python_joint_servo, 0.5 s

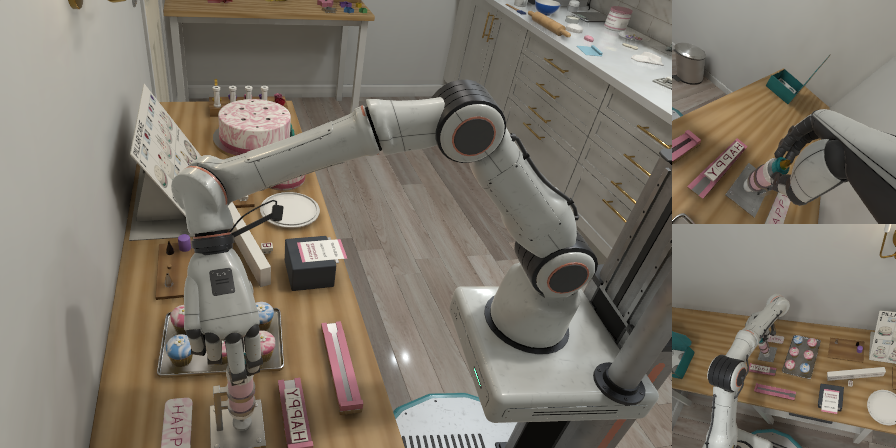R joints 0 35 79 8 94 -143, 636 124 1003, -1 0 -100, -23 97 0, 24, tips 22 46 176, 34 91 178, 9 92 177, -14 57 87, -30 57 78. Torso joints 541. Base. Camera 579 708 1734, -11 -79 -60, -99 8 8
arm.servo_j([0.000, 0.614, 1.377, 0.144, 1.641, -2.495])
arm.gripper.move(0.024)
arm.move_thumb(0.022, 0.046, 0.176)
arm.move_index(0.034, 0.091, 0.178)
arm.move_middle(0.009, 0.092, 0.177)
arm.move_ring(-0.014, 0.057, 0.087)
arm.move_little(-0.030, 0.057, 0.078)
torso.move(0.541)
base.move(0.000, 0.000, 0.000)

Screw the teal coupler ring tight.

arm.servo_j([-0.006, 0.318, 1.828, 0.571, 0.881, -1.725])
arm.gripper.move(0.009)
arm.move_thumb(0.022, 0.062, 0.171)
arm.move_index(0.033, 0.084, 0.176)
arm.move_middle(0.009, 0.086, 0.175)
arm.move_ring(-0.014, 0.058, 0.081)
arm.move_little(-0.030, 0.058, 0.074)
